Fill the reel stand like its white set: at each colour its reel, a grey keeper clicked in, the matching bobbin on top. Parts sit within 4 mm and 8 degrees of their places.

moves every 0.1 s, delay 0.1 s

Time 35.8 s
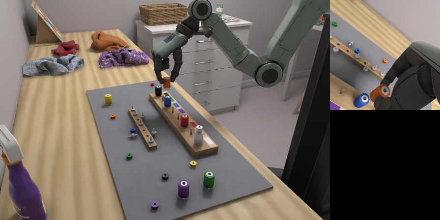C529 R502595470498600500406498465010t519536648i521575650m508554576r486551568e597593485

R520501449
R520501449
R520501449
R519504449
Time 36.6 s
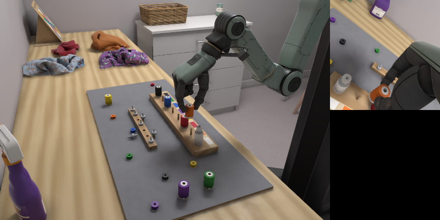C529 R518600430499600500406499465010t519536648i521575650m508554576r486551568e607595475

R501511498
hold
hold
hold
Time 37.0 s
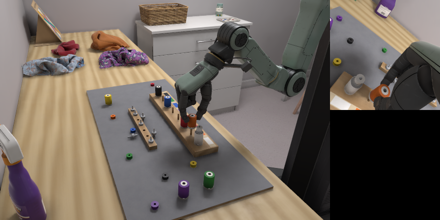C529 R519605427499600500406499465010t520535648i521575650m508554576r486552567e610596476

R500501501
R499503501
R499504500
R500504500
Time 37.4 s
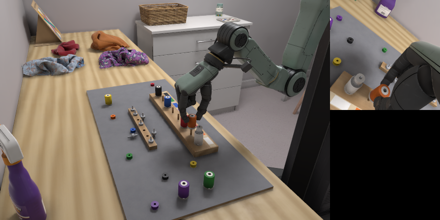C529 R519606427499600500406499465010t520535648i521575650m508554576r486552567e610596476

R500505500
R500505500
R500504500
R500504500
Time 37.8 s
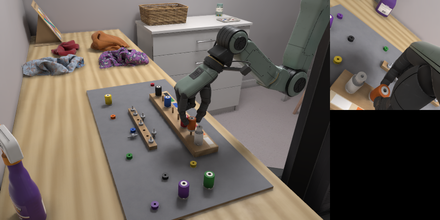C529 R519608427499600500406499465010t520535648i521575650m508554576r486552567e611596477

R500505500
R500505500
R500505500
R500504500
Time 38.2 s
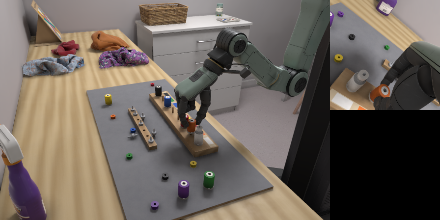C529 R519610427499600500406499465010t520535648i521575650m508554576r486552567e612597477

R500504500t501504499i501496499
R500505500t499500500i500499500
R500504500t500499500i500501500
hold
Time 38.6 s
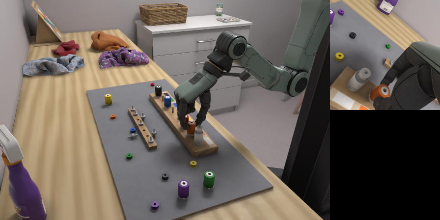C529 R519612427499600500406499465011t519534648i521576650m508554576r486552567e613597478

Rt501499500i500501500
Ri500501500
Rt500498500i499502500
hold
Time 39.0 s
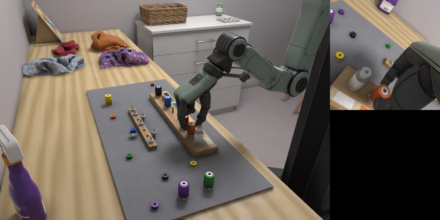C529 R519612427499600500406499465013t520533648i521577650m508554576r486552567e613597478

R500499500i500502500m500499503r500499502
R500492500t500495500i499505500m500499507r500498506
R500483499i499506500r500499506
R501472490m500500505r500499507
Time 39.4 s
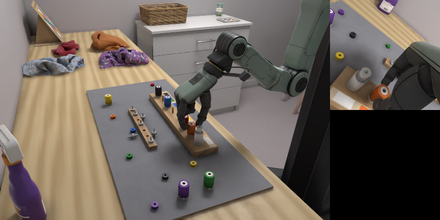C529 R519610427499600499406498465018t520530648i520581650m508553580r486550571e611596477

R503466479r500499506
R505475465t500499501i500501500m500500503r500498505
R507490453r500499503
R508501448m500500503
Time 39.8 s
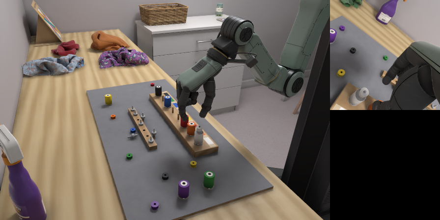C529 R520599419498600499406498465023t519527648i520585650m508553583r486549578e605594471

R508507448m499500503r500500501
R507509449
R507510449m500500503
R507514451
